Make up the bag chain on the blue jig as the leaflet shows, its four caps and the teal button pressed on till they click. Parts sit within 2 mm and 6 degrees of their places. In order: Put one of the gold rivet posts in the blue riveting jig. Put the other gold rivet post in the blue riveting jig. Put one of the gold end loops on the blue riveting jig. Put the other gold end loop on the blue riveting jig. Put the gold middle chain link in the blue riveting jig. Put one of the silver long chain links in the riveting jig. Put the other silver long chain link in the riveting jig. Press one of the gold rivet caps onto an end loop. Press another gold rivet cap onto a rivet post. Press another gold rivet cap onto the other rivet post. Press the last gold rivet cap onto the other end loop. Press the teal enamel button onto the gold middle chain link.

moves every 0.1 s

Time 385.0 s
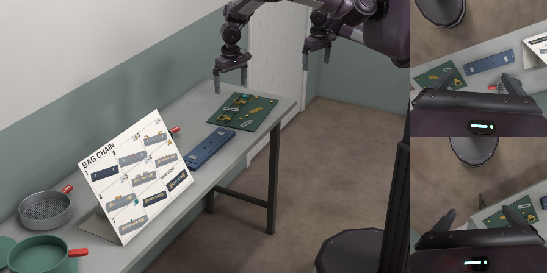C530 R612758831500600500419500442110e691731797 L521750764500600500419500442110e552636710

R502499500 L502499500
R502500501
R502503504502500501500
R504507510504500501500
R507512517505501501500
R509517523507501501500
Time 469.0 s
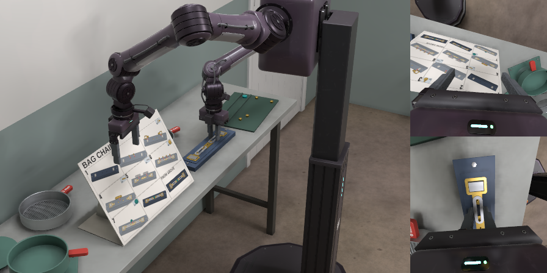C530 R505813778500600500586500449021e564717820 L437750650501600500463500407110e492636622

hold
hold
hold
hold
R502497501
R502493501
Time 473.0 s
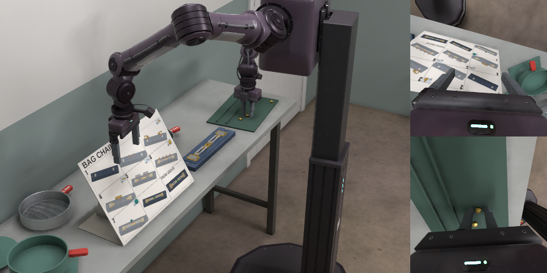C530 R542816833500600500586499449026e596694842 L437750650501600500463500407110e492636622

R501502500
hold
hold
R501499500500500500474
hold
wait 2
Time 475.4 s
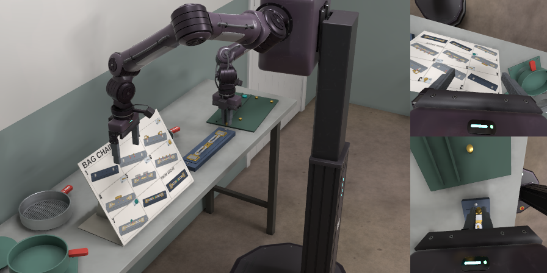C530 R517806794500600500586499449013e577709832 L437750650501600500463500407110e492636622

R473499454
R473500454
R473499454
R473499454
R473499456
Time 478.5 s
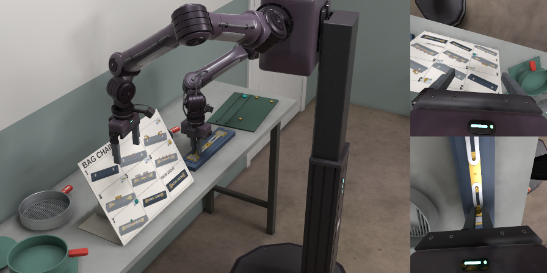C530 R488811750500600500586500449013e544719797 L437750650501600500463500407110e492636622

R502501501
R502498501
hold
R501497500
hold
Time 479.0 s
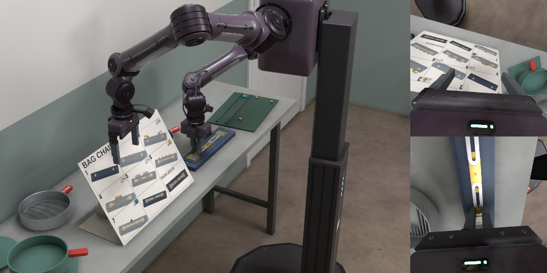C530 R488811750501600500586499449013e545720797 L437750650501600500463500407110e492636622

hold
hold
hold
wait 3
R501500501
R502501501500500501510
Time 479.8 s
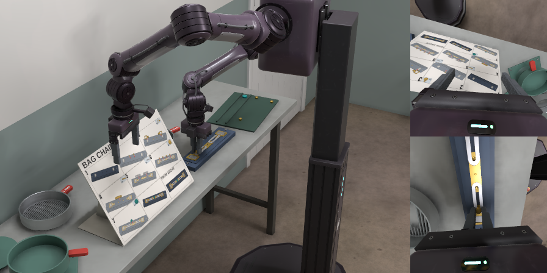C530 R488811750500600500586500449013e545719797 L437750650501600500463500407110e492636622

R502501500500500500508
R502500500500500500500
hold
hold
R501500501
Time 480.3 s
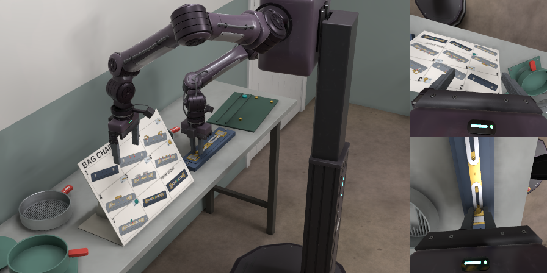C530 R488811750500600500586500449021e545720797 L437750650501600500463500407110e492636622

R502499502
R504494506
R507489512
R511489522
R516491531500500500505
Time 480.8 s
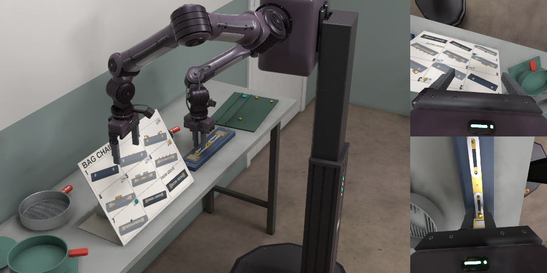C530 R491808755500600500586500449021e548719802 L437750649501600500463500407110e492636622

R521494540e518495532
R524498545
R525500547
R525500547
R525500548
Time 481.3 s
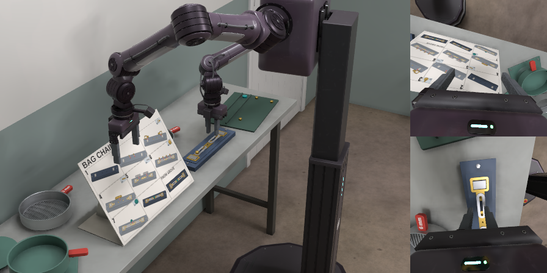C530 R505807782500600500586500449026e563715821 L437750650501600500463500407110e492636622

R525500547
R524500547
R524499547
R525500547
R525500548
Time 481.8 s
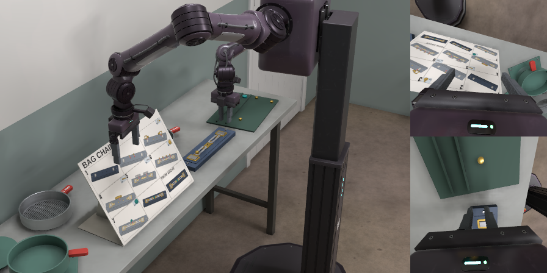C530 R517807805500600500586500449026e579706835 L437750650501600500463500407110e492636622

R525500548
R525499547
R525499547
R524500547
R525500548
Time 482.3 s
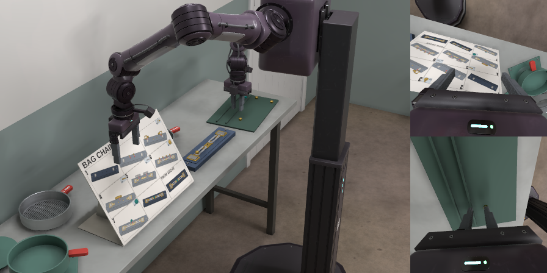C530 R532807833500600500586500449026e592694842 L437750650501600500463500407110e492636622

R525500547
R525499547
R525499546
R525499547
R524499546
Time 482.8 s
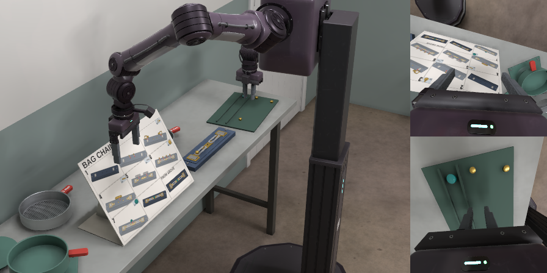C530 R546807860500600500586500449026e599686845 L437750650501600500463500407110e492636622

R521500541
R519500536
R515501528
R511503520
R507506511
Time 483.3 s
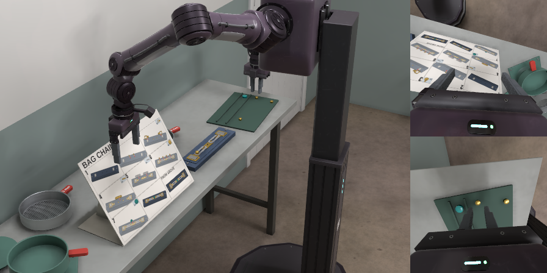C530 R555808876500600500586500449026e599686845 L437750650501600500463500407110e492636622

R504507506
R502506502
R501504500
hold
hold
hold
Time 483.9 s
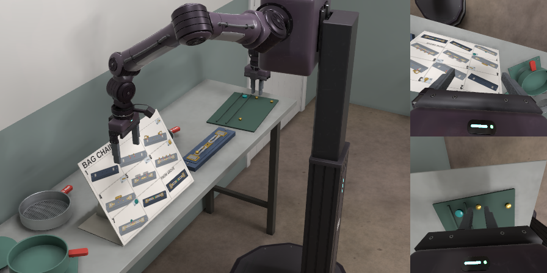C530 R555811877500600500586500449026e597688844 L437750650501600500463500407110e492636622

R501503500
R501507500e492504499
R501509499
R501509500
R501508499
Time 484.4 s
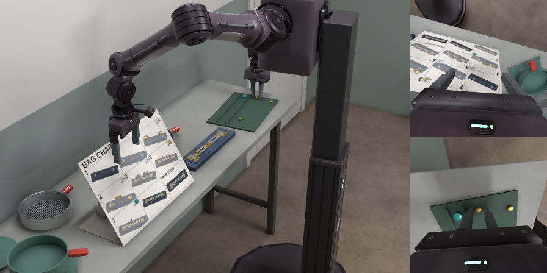C530 R555815877500600500586500449026e595691844 L437750650501600500463500407110e492636622

R501505499
hold
R501500499
R501500500500500500474
hold
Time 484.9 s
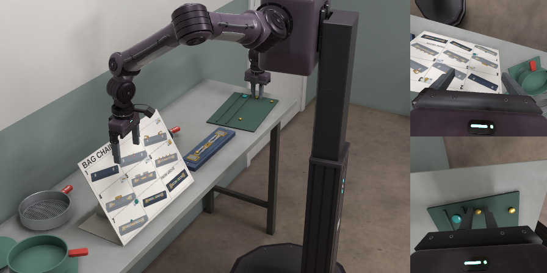C530 R555816877500600500586500449026e594692843 L437750650501600500463500407110e492636622

R500499499
hold
hold
hold
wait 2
R501492499
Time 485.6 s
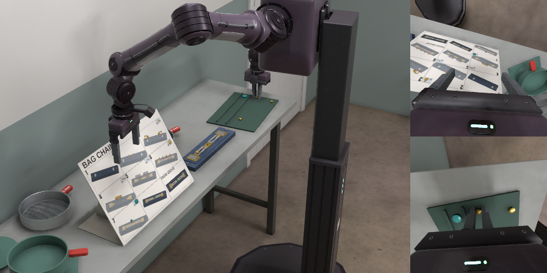C530 R555816877500600500586500449013e594692843 L437750650501600500463500407110e492636622

R501485498
R499481494
R496480488
R491483479
R485489470
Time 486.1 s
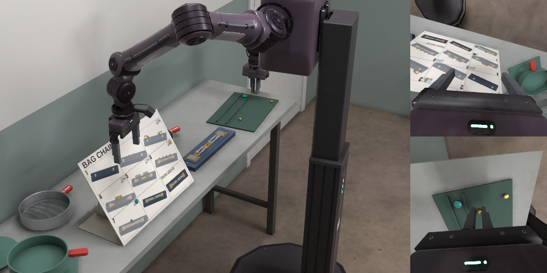C530 R552807870500600500586500449013e599685845 L437750650501600500463500407110e492636622

R481494461
R479498455
R478500452
R477500452
R477499453
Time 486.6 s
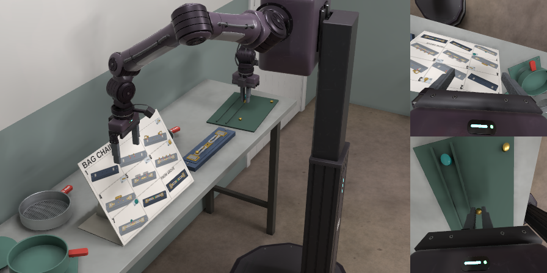C530 R540806848500600500586500449013e597688844 L437750650501600500463500407110e492636622

R478499454
R478500453
R477500453
R478499453
R478499453
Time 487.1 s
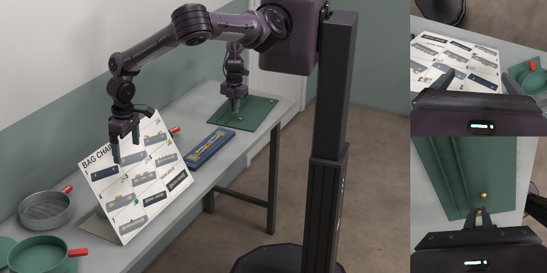C530 R526806820500600500586500449013e589698841 L437750650501600500463500407110e492636622

R478500453e474521487
R478500453e472520485
R478499453
R478499453
R478500454
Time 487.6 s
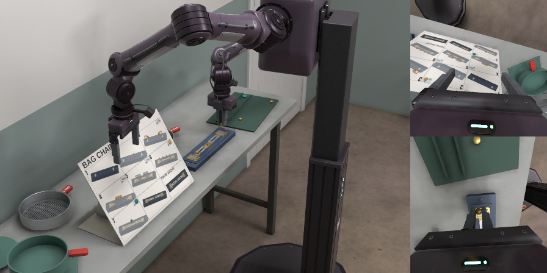C530 R512806794500600500586500449013e575709832 L437750650501600500463500407110e492636622

R478500454
R478500453
R479499455
R481499459
R484500465
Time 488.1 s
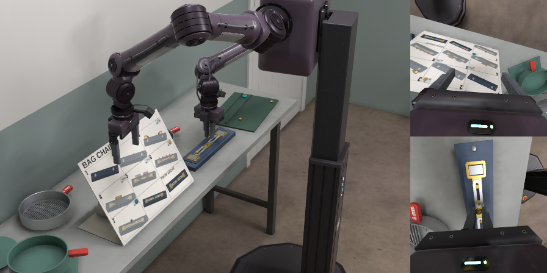C530 R501806771500600500586500449013e559717816 L437750649501600500463500407110e492636622

R488501473
R491502481
R495503488
R498504493
R500503497
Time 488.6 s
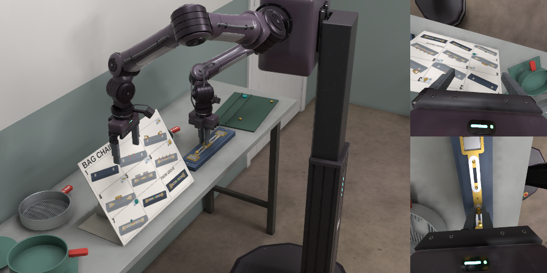C530 R495808761500600500586500449013e552719808 L437750650501600500463500407110e492636622

R501502500
hold
hold
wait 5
R501500502
R501501502
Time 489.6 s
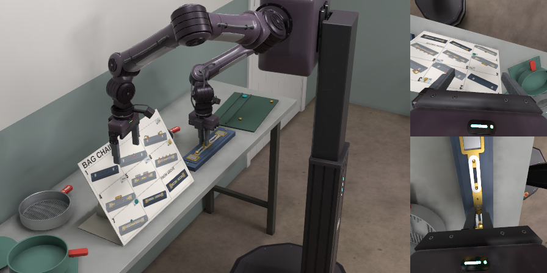C530 R495809761500600500586500449013e553719808 L437750650501600500463500407110e492636622

R501502501
R501503500
R502504500
R502504501
R501505501
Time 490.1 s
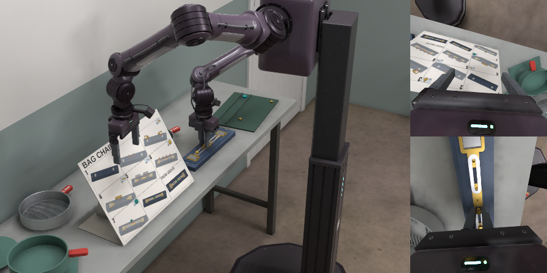C530 R495811762500600500586500449013e553719808 L437750650501600500463500407110e492636622

R501505501
R502505501
R502506501
hold
hold
R502505501
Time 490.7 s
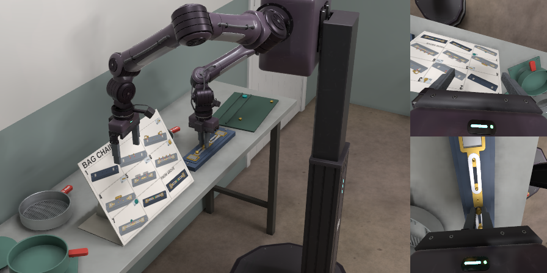C530 R495812761500600500586500449013e552719807 L437750650501600500463500407110e492636622

hold
hold
R502501501
R502498501
R502498501
R502498501
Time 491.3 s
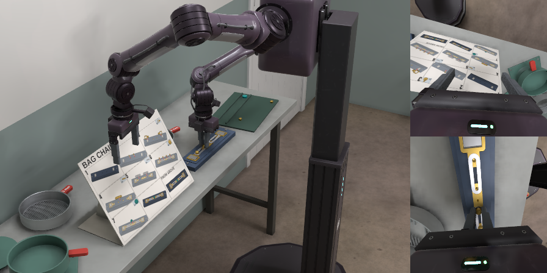C530 R495811762500600500586500449013e553720808 L437750650501600500463500407110e492636622

hold
hold
hold
hold
hold
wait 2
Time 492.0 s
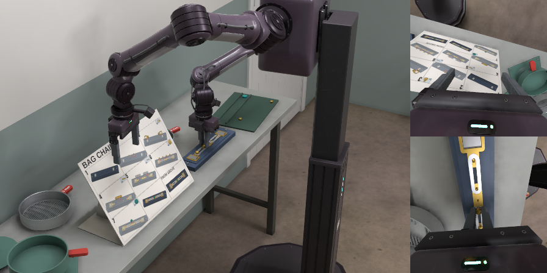C530 R495811762500600500586500449013e553720808 L437750650501600500463500407110e492636622

R501500501
R501501501500501500510
R501501500500501500508
hold
hold
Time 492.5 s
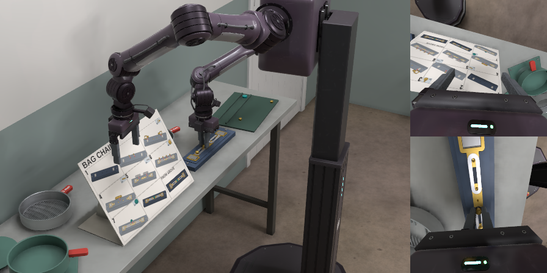C530 R495811762500600500586500448013e553720807 L437750650501600500463500407110e492636622

hold
hold
R502498502
R504493506
R508489512
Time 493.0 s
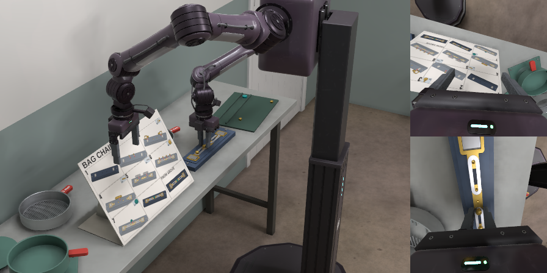C530 R496810763500600500586500448021e553719809 L437750650501600500463500407110e492636622

R514489521
R519491531500500500505
R523495540
R526498545e526486532
R528499547
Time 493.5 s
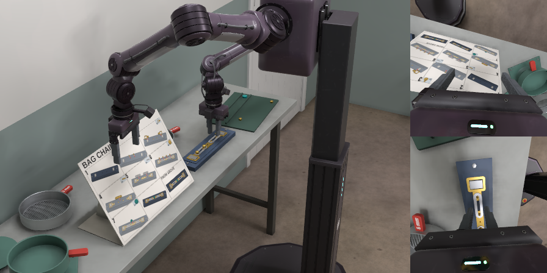C530 R507807780500600500586500448026e566715823 L437750650501600500463500407110e492636622

R528500547
R528500547
R528500547
R528500547
R528500546
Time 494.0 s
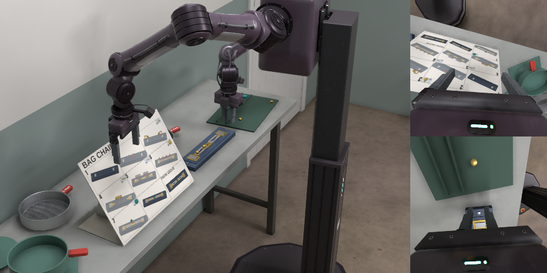C530 R521807803500600500586500448026e583704837 L437750650501600500463500407110e492636622

R526499542
R522500536
R517502528
R512504520
R508506513
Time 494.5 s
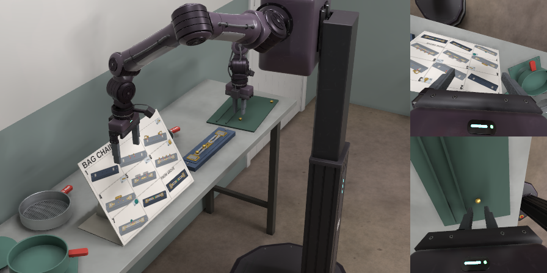C530 R533808824500600500586500448026e593695842 L437750650501600500463500407110e492636622

R506507507
R503506503
R502505500
hold
hold
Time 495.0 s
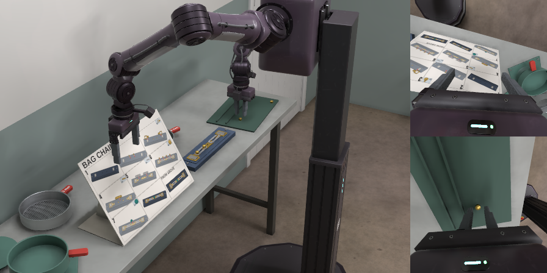C530 R534811826500600500586499448026e593696841 L437750650501600500463500407110e492636622

R500499500
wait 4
R500500499
hold
hold
hold
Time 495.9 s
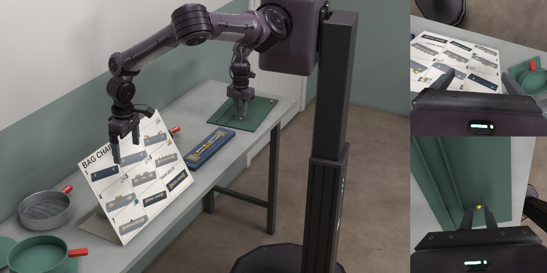C530 R534811826500600500586500448026e593696841 L437750650501600500463500407110e492636622

R501503500
R501507500
R501510500
R501510500
R501508500
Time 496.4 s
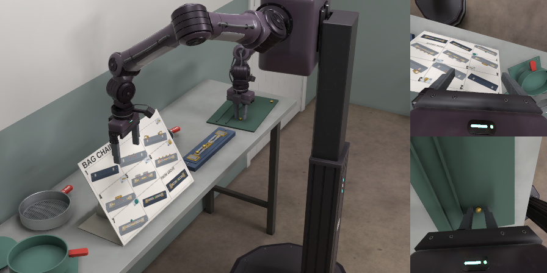C530 R534815826500600500586499448026e592698840 L437750650501600500463500407110e492636622

R501505500
R501502500
hold
hold
R501500500500500500474
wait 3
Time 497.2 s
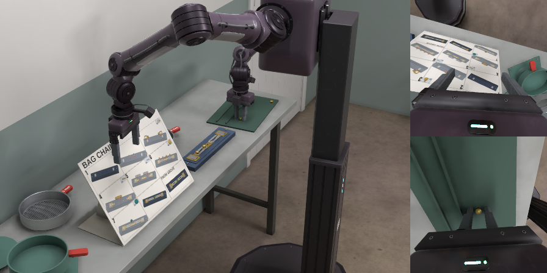C530 R534816826500600500586499448022e591699839 L437750650501600500463500407110e492636622

hold
hold
hold
hold
R501492500
R501485499
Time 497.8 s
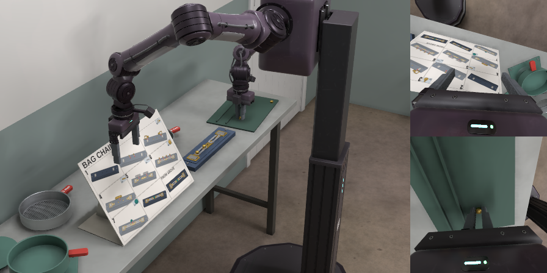C530 R534814826500600500586500448013e592699840 L437750650501600500463500407110e492636622

R498481495
R494480489
R489484480
R484490470e484509496
R479495461
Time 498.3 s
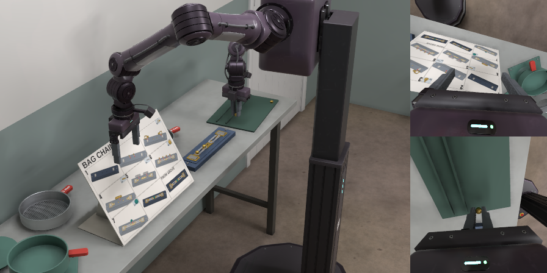C530 R529807817500600500586500448013e589698840 L437750650501600500463500407110e492636622

R475498455
R474499453
R474499453
R475499454
R476500455
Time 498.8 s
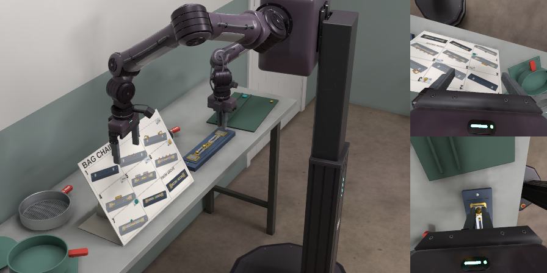C530 R512806789500600500586499448013e574710830 L437750650501600500463500407110e492636622

R477500459
R480500464
R486501473500499501500
R490502481
R494503488
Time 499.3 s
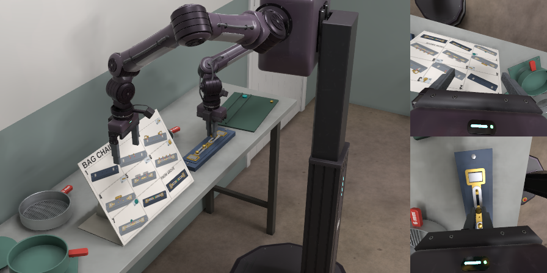C530 R503807773500600500586500449013e561717819 L437750650501600500463500407110e492636622

R497504494
R500504498
R501503499
hold
hold
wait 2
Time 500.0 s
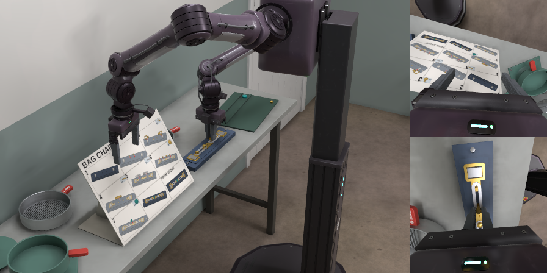C530 R502809772500600500586500449013e560718817 L437750650501600500463500407110e492636622

hold
R502499502
hold
hold
hold
R500500500
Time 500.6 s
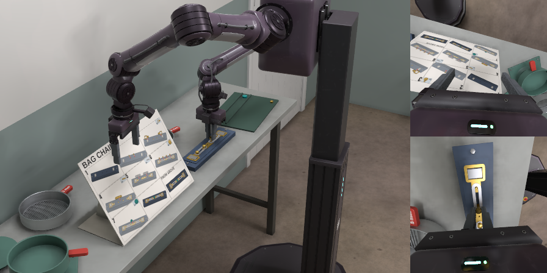C530 R502809773500600500586500449013e560717817 L437750650501600500463500407110e492636622

R500501499
R501502500
R501503501
R501504501
R501505500
